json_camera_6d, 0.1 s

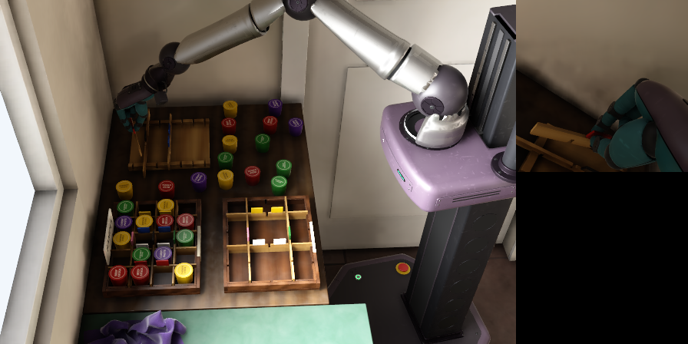R -318 -114 1747, -5 70 72, -100 -1 -5, 0, tips 14 40 123, 18 52 125, 7 44 65, -10 41 57, -21 40 52. Base. Camera 1287, 0 -69 -72
{"arm": {"position": [-0.318, -0.114, 1.747], "rotation": [0.027, 0.717, -0.697, -0.998, -0.015, -0.054], "gripper": 0.000, "thumb": [0.014, 0.040, 0.123], "index": [0.018, 0.052, 0.125], "middle": [0.007, 0.044, 0.065], "ring": [-0.010, 0.041, 0.057], "little": [-0.021, 0.040, 0.052]}, "base": [0.000, 0.000, 0.000]}

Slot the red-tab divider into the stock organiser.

{"arm": {"position": [-0.279, -0.089, 1.718], "rotation": [0.183, 0.704, -0.686, -0.982, 0.098, -0.162], "gripper": 0.000, "thumb": [0.018, 0.061, 0.114], "index": [0.020, 0.029, 0.114], "middle": [0.007, 0.045, 0.063], "ring": [-0.011, 0.042, 0.056], "little": [-0.021, 0.041, 0.051]}, "base": [0.000, 0.000, 0.000]}
